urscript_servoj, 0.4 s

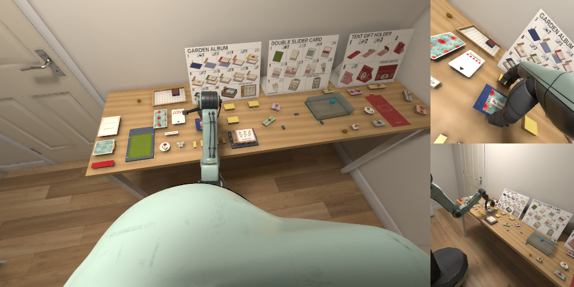R joints 18 23 107 5 -92 -7, 663 -154 67, 2 0 -100, 99 -17 2, 89, tips 19 2 149, 31 110 150, 8 110 150, -13 49 80. Torso joints 553. Base. Head -19 58. Camera 96 -23 720, 51 -18 -84, -33 -94 0
servoj([0.3227, 0.3929, 1.8669, 0.0931, -1.6006, -0.1189])
rq_move(58)
set_thumb([0.019, 0.002, 0.149])
set_index([0.031, 0.110, 0.150])
set_middle([0.008, 0.110, 0.150])
set_ring([-0.013, 0.049, 0.080])
set_torso([0.553])
set_base([0.000, 0.000, 0.0000])
set_head([-0.3354, 1.0046])

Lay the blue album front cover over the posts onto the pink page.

servoj([0.3252, 0.3780, 1.8569, 0.1009, -1.5753, -0.1297])
rq_move(57)
set_index([0.031, 0.111, 0.150])
set_ring([-0.014, 0.049, 0.080])
